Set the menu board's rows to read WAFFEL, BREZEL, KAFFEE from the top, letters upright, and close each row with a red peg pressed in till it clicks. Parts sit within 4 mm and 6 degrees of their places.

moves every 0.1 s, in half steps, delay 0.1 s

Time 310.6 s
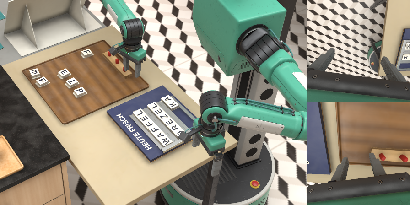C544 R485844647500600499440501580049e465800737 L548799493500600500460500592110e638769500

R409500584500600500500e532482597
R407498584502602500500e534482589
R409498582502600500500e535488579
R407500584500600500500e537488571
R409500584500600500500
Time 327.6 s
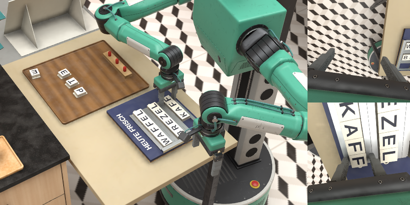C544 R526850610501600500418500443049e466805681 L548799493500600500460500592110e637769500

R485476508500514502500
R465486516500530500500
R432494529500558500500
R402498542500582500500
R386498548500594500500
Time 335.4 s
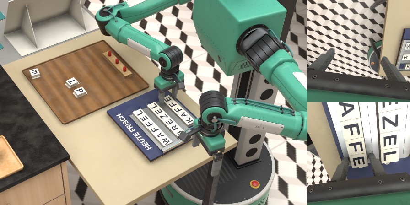C544 R526852610500600499418500443049e467808682 L548798493500600500460500592110e637769500

hold
R500482502
R497470504500498500500
R485472508500494500500
R465486514500490500500
R429494525500480500500
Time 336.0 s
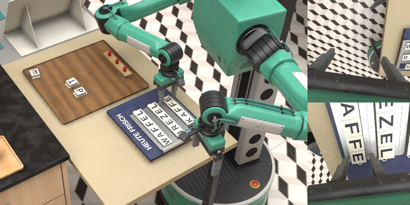C544 R524847611500600499419500441049e466805684 L548799493500600500460500592110e637769500

R397498533500470500500
R380498537500464500500
R380498539500464502500
R380498537498464502500
R380498539500464500500
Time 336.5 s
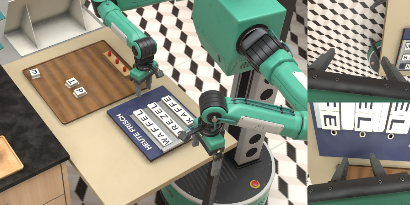C544 R496847619500600499439500421049e461799708 L548798493500600500460500592110e638769500

R380500539500464500500
R380500539500464502500
R382500537500466502500
R382498537500466502500
R382498537500464502500
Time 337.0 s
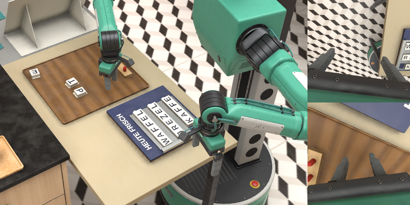C544 R464847629500600499467500405049e461794723 L548798493500600500460500592110e638769500

R380498539500464500500
R380498537500464500500
R380498537500464502500
R380498537498464502500
R382498537498464502500
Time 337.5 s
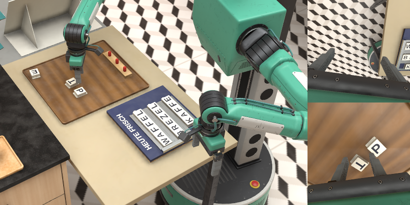C544 R431847638501600500500500400049e461791727 L548799493500600500460500592110e638769500

R382498537500464502500
R380500537500464502500
R380500537500464502500
R385500535499466504500
R414504526499474504500
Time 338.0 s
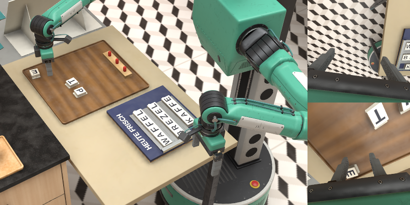C544 R400847648502600499532498405049e459789719 L548799493500600500460500592110e638769500

R448510518502484502500
R476508508502492502500
hold
hold
hold
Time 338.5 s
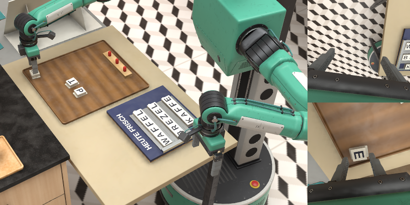C544 R389849651500600499542499409049e459789714 L548799493500600500460500592110e638769500

R502514500
R502528500500498500500
R502530502
R502520502
R502510502
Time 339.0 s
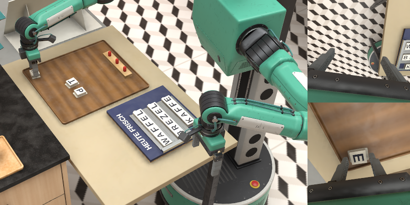C544 R389854651500600500543499410049e459792713 L548799493500600500460500592110e638769500

hold
hold
R502498502500500500479
hold
hold
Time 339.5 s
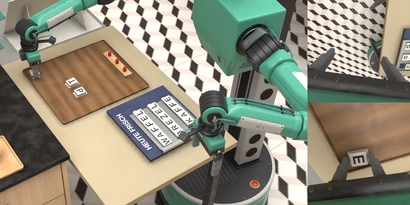C544 R389855651500600500543500410037e459792713 L548799493500600500460500592110e638769500

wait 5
R504498503
hold
hold
hold
R502472502
R504448503498502502500
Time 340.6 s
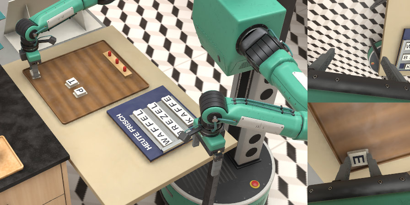C544 R390854651500600500543500410037e459791713 L548799493500600500460500592110e638769500

R518446499498506502500
R541464495500512500500
R578480485500522498500
R610490476500534498500
R628496473500538498500
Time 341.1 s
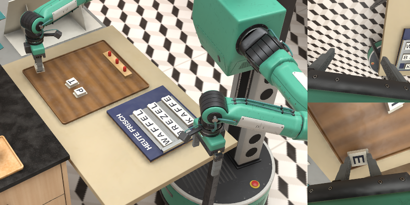C544 R401845648499600499531500405037e460789724 L548799493500600500460500592110e638769500

R628498473498538498500
R628500473498540498500
R628500473500540498500
R630500473500540498500
R628500473498540498500
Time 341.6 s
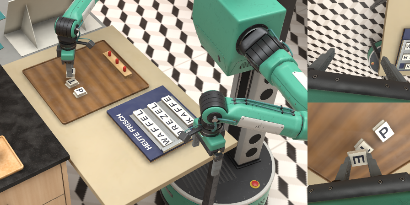C544 R434844641499600500495500400037e461791731 L548798493500600500460500592110e638769500

R631498471498540498500
R628498473500538498500
R629500471500538498500e495510469
R628500473500540498500e495510459
R629498471500540498500e494514448
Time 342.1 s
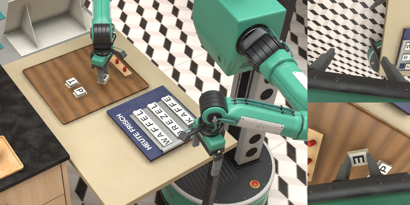C544 R468845633499600499460499408037e461794725 L548799493500600500460500592110e638769500

R628498473500540498500
R626500473500540498500
R626500473500538498500
R626500473500538500500
R622502476500538500500
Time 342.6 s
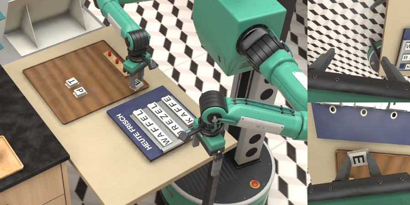C544 R502845625500600500430500428037e461799705 L548799493500600500460500592110e637769500

R592510483498530500500
R559516490498518498500
R527512496500508498500
hold
hold
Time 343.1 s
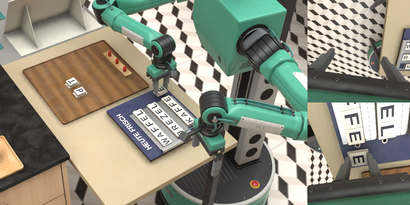C544 R519847621500600500418500443037e463804694 L548798493500600500460500592110e637769500

hold
hold
hold
R500498502
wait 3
R500510500
R500520498498500500500
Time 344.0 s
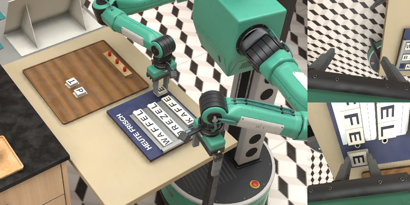C544 R519848621500600500418500443037e463804694 L548798493500600500460500592110e637769500

R505520495
R507512493
R515504484
R520500475
R524500467
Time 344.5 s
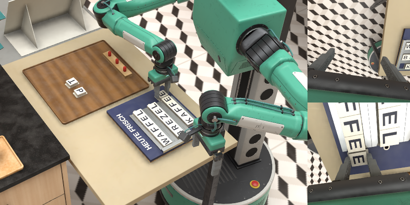C544 R522851617500600499418500443037e465806690 L548798493500600500460500592110e637769500

R524500467
R520500475
R513500484
R507498493
R502498498500502500512
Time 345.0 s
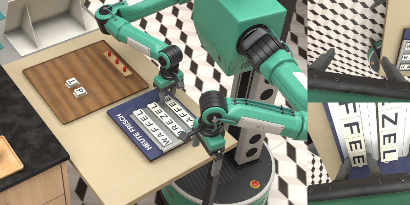C544 R526851611500600499418500443037e467807682 L548799493500600500460500592110e637769500

hold
hold
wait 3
R502474502
R499452504
R489460514
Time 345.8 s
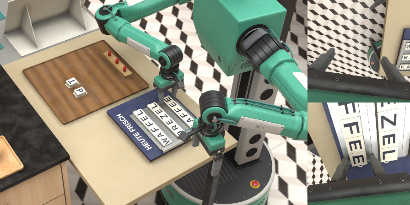C544 R526848610500600500417500444049e466804681 L548799493500600500460500592110e637769500

R475482530500498500478
R448494558
R423496584
R413498597
R413498597
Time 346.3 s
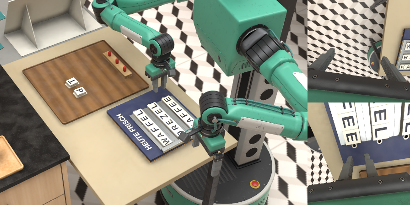C544 R513844624500600499418500443027e461801705 L548799493500600500460500592110e637769500

R415498595
R413500595
R413500595
R416500591
R437502571
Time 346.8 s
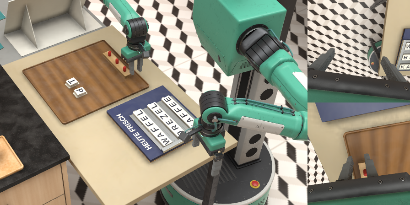C544 R489844649500600499418500443027e465797742 L548798493500600500460500592110e638769500

R462506544
R483504519
hold
hold
hold
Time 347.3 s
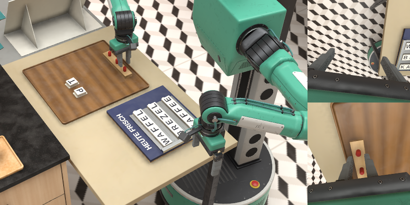C544 R482845657500600500418500443027e468796749 L548799493500600500460500592110e638769500

R501510504
R499520506
R499530504
R502532502
R502520502
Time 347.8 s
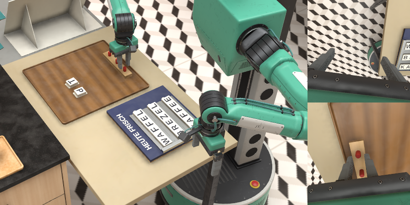C544 R481850658500600500418500443027e469799750 L548798493500600500460500592110e637769500

hold
hold
R502498502498500500473
hold
hold
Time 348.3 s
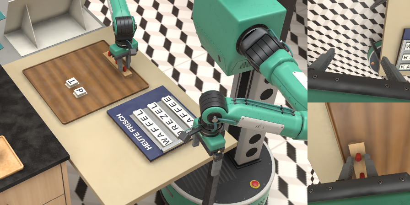C544 R481852657500600499418500443015e469799750 L548799493500600500460500592110e638769500

hold
hold
hold
R502474502
R502448500
R504444487
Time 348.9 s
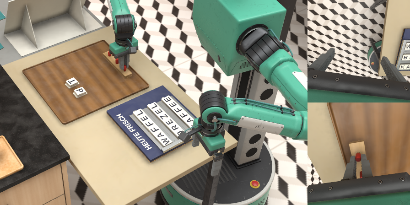C544 R482847657500600499418499443013e469797750 L548798493500600500460500592110e638769500

R508454465e477478454
R512472429
R519486400
R523494386
R524498384500502502500
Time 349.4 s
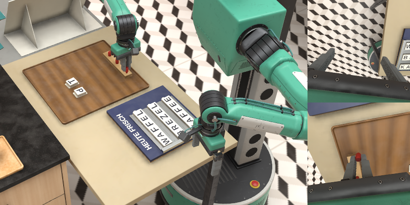C544 R485840637501600499418500443013e461795727 L548799493500600500460500592110e637769500

R524498384
R523500386
R523502386
R521510390
R516524416
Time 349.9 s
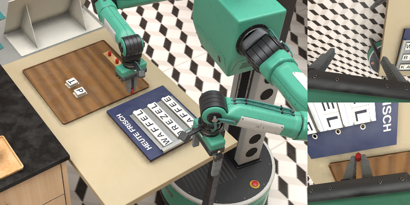C544 R491841606500600500417500444013e461797694 L548799493500600500460500592110e637769500

R511538449
R505528481
R501510496
hold
hold
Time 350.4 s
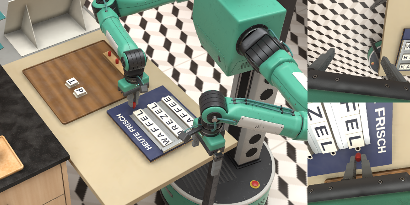C544 R492846599500600499417499444013e463799688 L548798493500600500460500592110e637769500

R505504497
R510510491500498500500
R510512491
R505510497
R502510500
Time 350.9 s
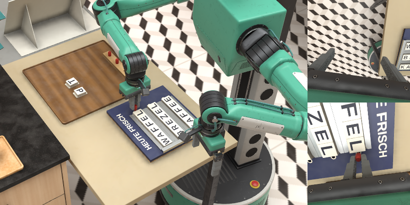C544 R494849597500600499418500443013e464801686 L548799493500600500460500592110e638769500

R500510502
R502506502
hold
hold
R502506502
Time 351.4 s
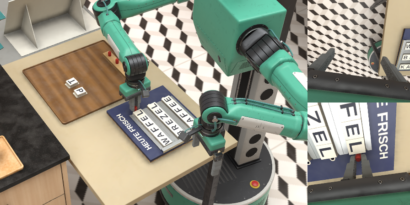C544 R494850597500600499418499443013e464801686 L548799493500600500460500592110e637769500

R502512502
R502516502
R502518502
R502520502
R502518502
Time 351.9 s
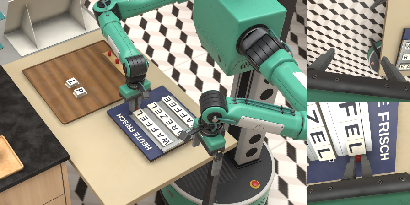C544 R494852597500600499418499443013e464802686 L548798493500600500460500592110e637769500

hold
hold
R502510502
R502506502
R502504502
hold
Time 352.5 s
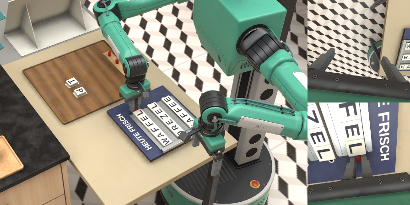C544 R494852597500600499418500443013e464802686 L548799493500600500460500592110e637769500

hold
R502498502
hold
hold
hold
R502498502500500500514
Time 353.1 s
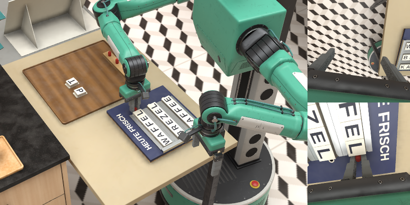C544 R494852597500600499418500443013e464802686 L548798493500600500460500592110e637769500

hold
hold
hold
R500494502
R500484502
R500474502
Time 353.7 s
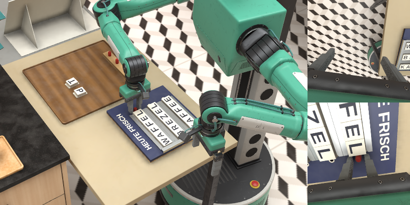C544 R494851597500600500418500443027e464801686 L548798493500600500460500592110e637769500

R502470502
R502474502
R502486502
hold
hold
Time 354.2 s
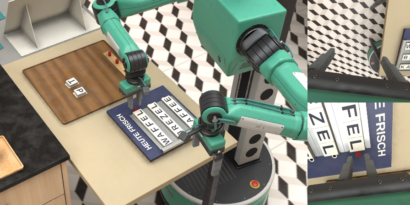C544 R494846597500600499418500443027e464799685 L548798493500600500460500592110e637769500

R502494502
R499490506
R497488520498500500500
R489490539
R480494574
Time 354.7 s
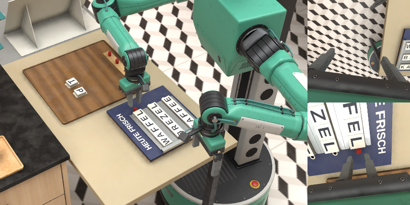C544 R493844601500600499418499443027e463798689 L548799493500600500460500592110e637769500

R472496607
R467498622
R467500624
R467500622
R467500622
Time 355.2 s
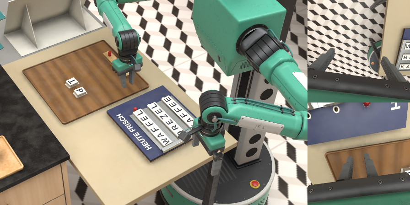C544 R484844631500600498418499443027e461798721 L548798493500600500460500592110e638769500

R467498622
R467498622
R467500622
R468502616
R477504589
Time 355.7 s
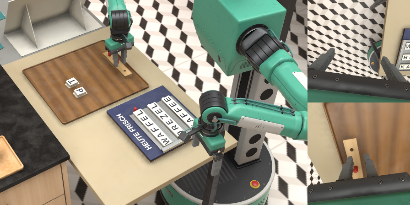C544 R475844662500600498418499443027e471794756 L548798493500600500460500592110e638769500

R487504555
R494502525
hold
R500500502
hold
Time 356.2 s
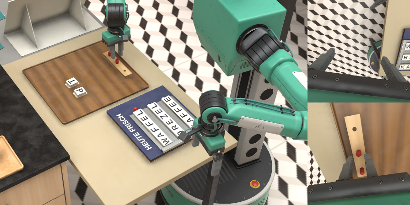C544 R473845670500600499418499443027e475793763 L548799493500600500460500592110e637769500

R502500502
R501510504
R499520504
R499530504500502500500
R500532502
R502520502
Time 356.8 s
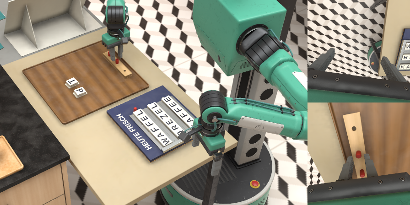C544 R473850670500600499418499443027e476796764 L548798493500600500460500592110e637769500

hold
hold
R500498502500500500473
hold
hold
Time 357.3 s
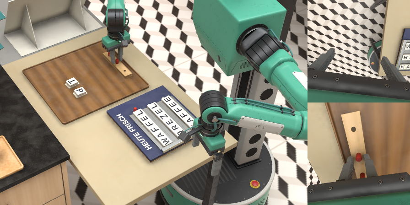C544 R473852670500600499418500443013e476796764 L548798493500600500460500592110e637769500

hold
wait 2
R502474502
R502448498
R510442488
R519454471e476482463
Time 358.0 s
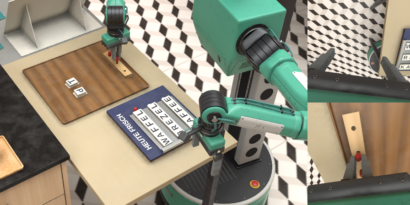C544 R473845670500600499417499444012e474793763 L548798493500600500460500592110e637769500

R534472441
R549486415
R555494400
R558498398
R557498400
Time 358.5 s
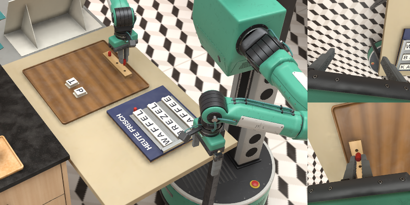C544 R484840650500600500418500443013e463795737 L548799493500600500460500592110e637769500

R557498402
R557498402e485502374
R557500402e495504373
R555502402e502506379
R554508406
